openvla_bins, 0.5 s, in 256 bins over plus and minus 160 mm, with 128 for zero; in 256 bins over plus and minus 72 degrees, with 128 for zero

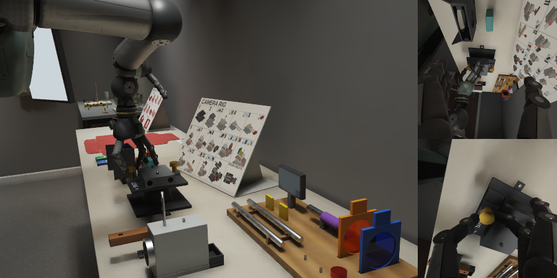R -232 80 1134, 4 98 20, 64 -18 75, 24, tips 0 -22 144, 23 78 145, 0 19 146, -23 78 145. L -231 -150 1345, 20 95 -26, 94 -11 33, 126, tips 0 76 145, 23 -74 147, 0 -74 147, -23 -74 147. Base. Camera 406, -5 -98 -21

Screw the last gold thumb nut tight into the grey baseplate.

128 128 128 124 30 109 61 128 125 128 128 128 128 128 133 128 128 128 128 128 128 128 128 128 128 255 128 128 128 128 128 128 128 128 128 128 128 128 128 128 128
